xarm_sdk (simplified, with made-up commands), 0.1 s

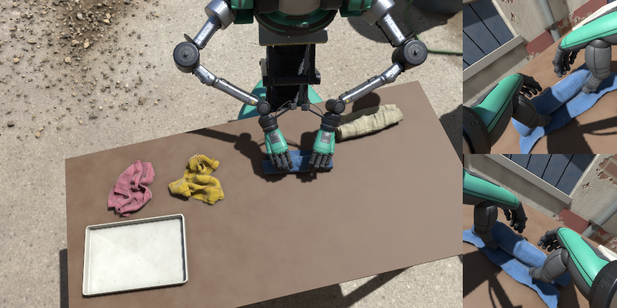R 576 -51 837, 30 28 -91, 92 17 36, 54, tips 15 12 124, 21 81 125, 4 81 125, -13 81 122, -27 84 109. L 579 40 834, 29 -24 -93, -92 18 -34, 58, tips 15 -10 124, 21 -83 125, 4 -83 125, -13 -83 121, -28 -84 109. Base. Camera 1152 -166 2154, -42 -7 -91, 0 100 -7
right.set_servo_cartesian([576.0, -51.4, 837.0, 158.6, -11.6, 105.0])
right.set_gripper_position(482)
right.move_thumb(14.7, 11.8, 124.2)
right.move_index(20.8, 81.3, 125.1)
right.move_middle(4.1, 81.3, 125.5)
right.move_ring(-12.6, 81.2, 121.8)
right.move_little(-27.4, 83.7, 109.4)
left.set_servo_cartesian([578.9, 40.0, 833.8, -159.9, -9.8, -104.6])
left.set_gripper_position(514)
left.move_thumb(14.6, -10.0, 124.4)
left.move_index(20.6, -83.2, 125.1)
left.move_middle(3.9, -83.0, 125.4)
left.move_ring(-12.6, -82.7, 121.3)
left.move_little(-27.7, -84.3, 109.1)
base.move(0.0, 0.0, 0.0)

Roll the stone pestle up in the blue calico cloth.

right.set_servo_cartesian([577.1, -51.3, 833.9, 168.6, -14.1, 102.8])
right.set_gripper_position(483)
right.move_thumb(14.7, 11.3, 124.2)
right.move_index(20.7, 80.6, 125.3)
right.move_middle(4.2, 80.7, 125.2)
right.move_ring(-12.4, 81.1, 121.7)
right.move_little(-27.3, 84.0, 109.3)
left.set_servo_cartesian([580.7, 40.1, 831.7, -169.4, -12.2, -102.8])
left.set_gripper_position(505)
left.move_thumb(14.7, -11.2, 124.4)
left.move_index(20.7, -84.1, 125.6)
left.move_middle(3.9, -83.3, 125.4)
left.move_ring(-12.6, -83.4, 121.2)
left.move_little(-27.7, -84.9, 108.9)
base.move(0.1, 0.0, 0.0)
